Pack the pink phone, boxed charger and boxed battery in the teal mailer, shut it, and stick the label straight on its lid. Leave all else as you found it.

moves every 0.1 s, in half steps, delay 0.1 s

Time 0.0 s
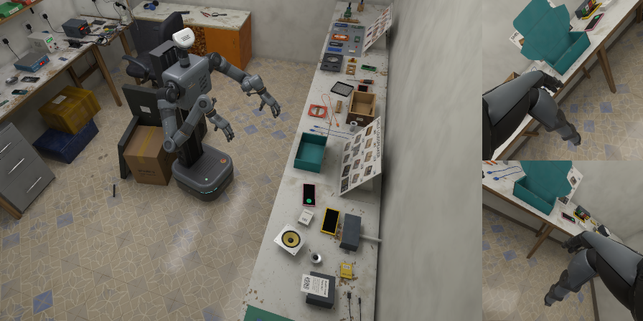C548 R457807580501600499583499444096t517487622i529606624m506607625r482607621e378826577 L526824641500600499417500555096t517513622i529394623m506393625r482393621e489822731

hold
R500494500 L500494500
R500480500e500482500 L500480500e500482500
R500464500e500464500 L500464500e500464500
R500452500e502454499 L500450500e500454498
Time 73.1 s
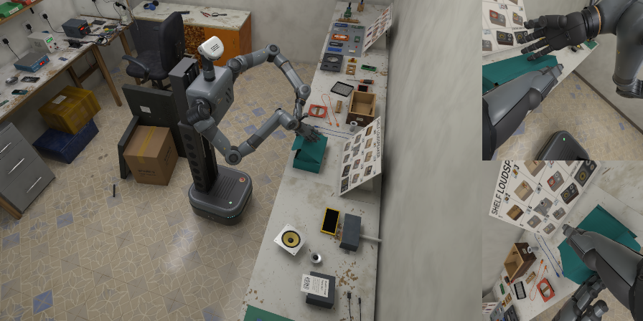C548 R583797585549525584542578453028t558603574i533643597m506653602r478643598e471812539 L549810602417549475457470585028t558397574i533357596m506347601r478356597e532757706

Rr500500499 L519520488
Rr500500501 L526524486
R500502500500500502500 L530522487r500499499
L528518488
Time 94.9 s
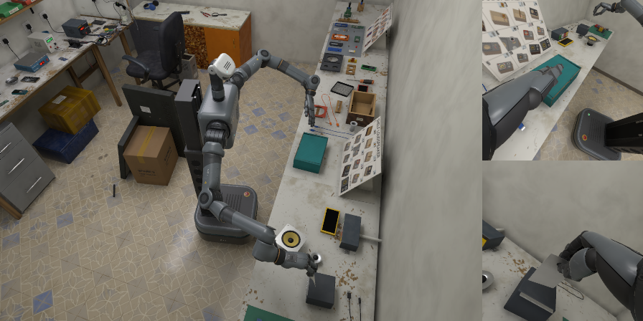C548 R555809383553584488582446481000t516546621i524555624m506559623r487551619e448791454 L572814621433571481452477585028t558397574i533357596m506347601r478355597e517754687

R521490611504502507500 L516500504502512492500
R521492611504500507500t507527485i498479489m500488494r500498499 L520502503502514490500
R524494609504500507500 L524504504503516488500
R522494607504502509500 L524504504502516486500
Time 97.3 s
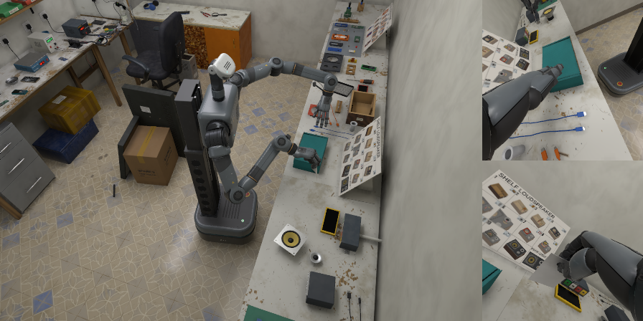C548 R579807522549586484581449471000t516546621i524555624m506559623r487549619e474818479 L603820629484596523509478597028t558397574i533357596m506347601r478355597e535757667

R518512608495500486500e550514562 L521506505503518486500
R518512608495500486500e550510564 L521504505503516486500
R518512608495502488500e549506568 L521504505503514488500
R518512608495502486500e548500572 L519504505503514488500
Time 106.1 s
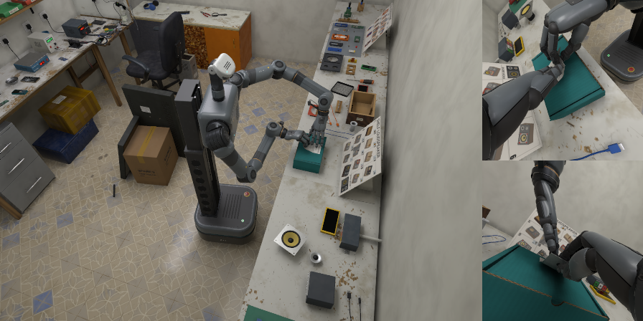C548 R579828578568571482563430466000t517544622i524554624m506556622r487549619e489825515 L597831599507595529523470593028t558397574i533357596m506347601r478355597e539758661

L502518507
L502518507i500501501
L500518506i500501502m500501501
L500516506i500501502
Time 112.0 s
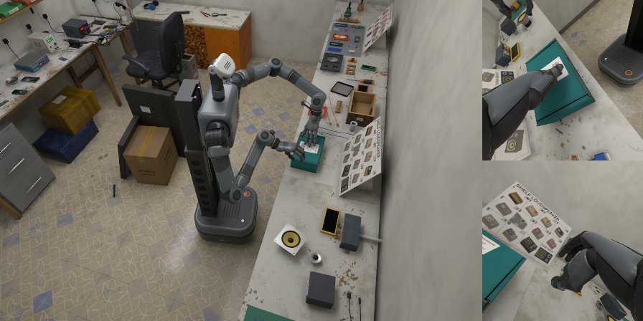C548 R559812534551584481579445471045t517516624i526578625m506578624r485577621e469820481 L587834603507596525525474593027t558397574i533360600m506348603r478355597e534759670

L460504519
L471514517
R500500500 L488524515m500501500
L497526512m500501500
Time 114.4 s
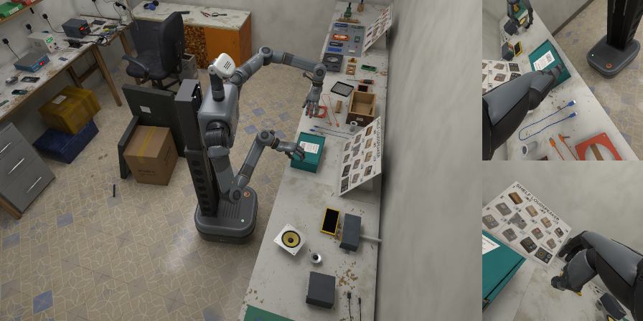C548 R559812534551584481579445471045t517516624i526578625m506578624r485577621e469820481 L593812643508596528526471592027t558397574i533360600m506348602r478355597e521748683

L500500500
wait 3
R498500500
hold
R498498500
hold
hold
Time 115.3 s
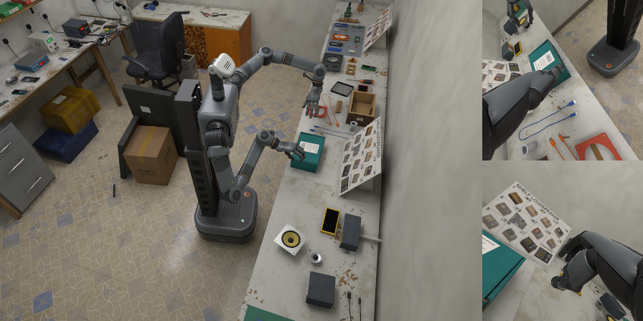C548 R559811534551584481579445471045t517516624i526578625m506578624r485577621e469820480 L593812643508596528526471592027t558397574i533360600m506348602r478355597e521748683

hold
hold
hold
hold
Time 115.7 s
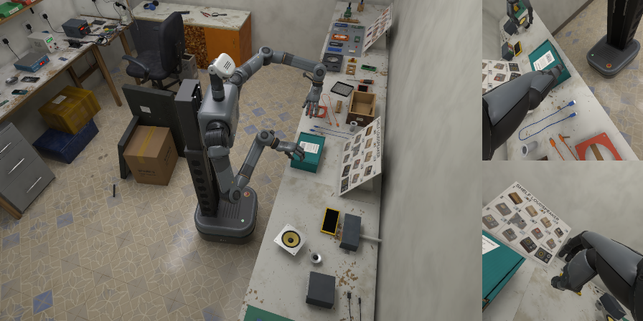C548 R559811534551584481579445471045t517516624i526578625m506578624r485577621e469820480 L593812643508596528526471592027t558397574i533360600m506348602r478355597e521748683

hold
hold
hold
hold
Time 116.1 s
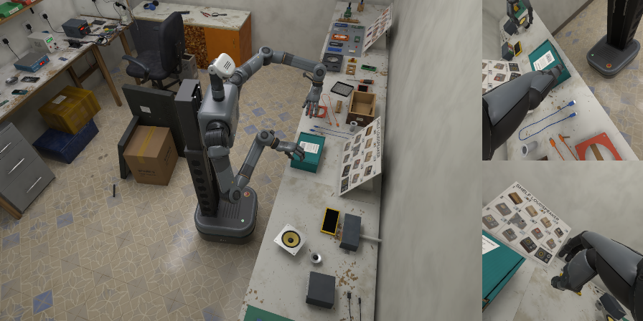C548 R559811534551584481579445471045t517516624i526578625m506578624r485577621e469820480 L593812643508596528526471592027t558397574i533360600m506348602r478355597e521748683

done
